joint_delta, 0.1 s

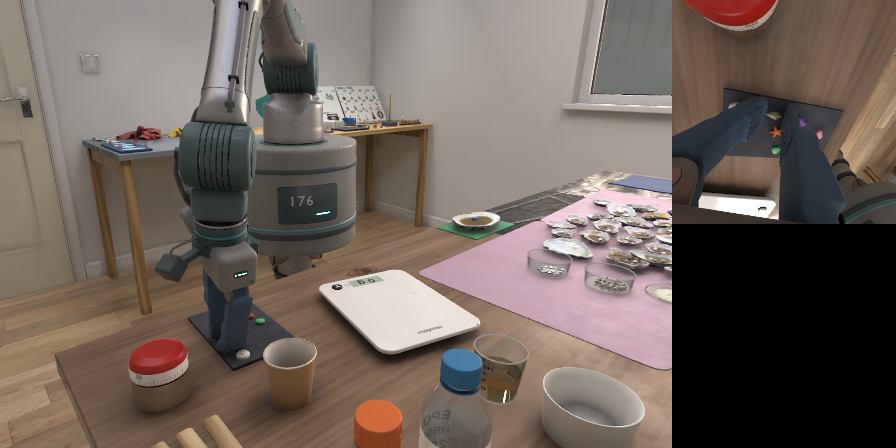R joints 21 61 80 -8 46 -122, 588 -245 19, -16 -4 -99, -95 -27 17, 22. Torso joints 206. Base. Camera 1151 -275 346, -90 31 -31, 33 94 0

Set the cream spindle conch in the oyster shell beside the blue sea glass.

R499504495500500501500 B500500500
